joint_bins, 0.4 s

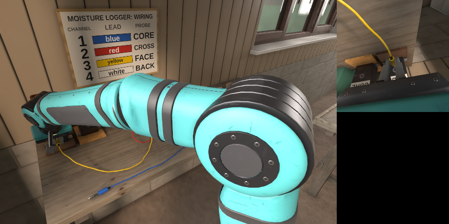R joints -44 8 102 -17 44 33, 642 494 68, 47 17 -87, -34 94 0, 12. Camera -3 241 540, 83 -23 -51, -25 -97 2

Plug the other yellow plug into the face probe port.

130 130 126 130 126 126 1
